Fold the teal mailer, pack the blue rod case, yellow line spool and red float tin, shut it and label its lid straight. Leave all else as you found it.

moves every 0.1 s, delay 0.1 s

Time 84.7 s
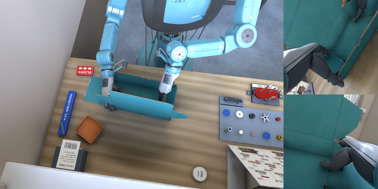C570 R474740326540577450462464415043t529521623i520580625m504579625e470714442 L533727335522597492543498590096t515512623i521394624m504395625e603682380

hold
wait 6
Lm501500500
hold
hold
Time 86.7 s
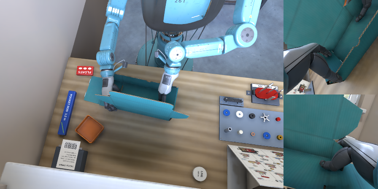C570 R474740326540577450462464415043t529521623i520580625m504579625e470714442 L532727334522597492539499592080t514499625i521408627m504399625e602680379

Lt501498500i500497500
Lt501500500i500496500m499500500
Lt501501500i500496499m500499500
L499503499502500500500t501501500
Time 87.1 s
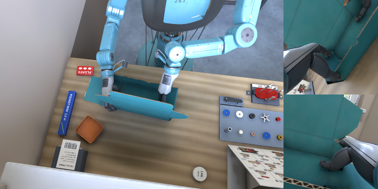C570 R474740326540577450462464415043t529521623i520580625m504579625e470714442 L532727334522597492539499592077t514497625i521409627m504401625e602680379

L500506499503500499500t501502499i500498499e499496498
L502509500504499499500i500498500e499495497
L503508499504497500500t500502500e500495497
L504507499504495502500t500504500i500497500m500501500e502498499
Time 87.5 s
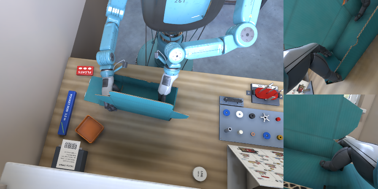C570 R474740326540577450462464415043t529521623i520580625m504579625e470714442 L532729334522597495539496592082t515500625i521405626m504399625e602679378

L506506499504494503500t500499500i500501500
L506506499503495502500t500498500
hold
hold
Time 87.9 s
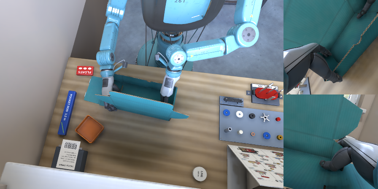C570 R474740326540577450462464415043t529521623i520580625m504579625e470714442 L534731334519598501533493594084t515501625i521405626m505398625e603679378

L500501498
hold
hold
L505501499501508499500
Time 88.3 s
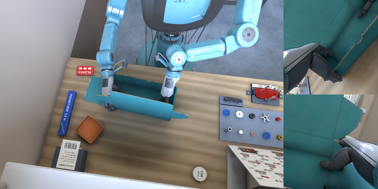C570 R474740326540577450462464415043t529521623i520580625m504579625e470714442 L534731334519598501533493594083t515500625i521406626m505399625e603679378

L509501499502516497500
L511501499502519496500
L509500500501519495500t500504500i500497499
L507501500499516496500
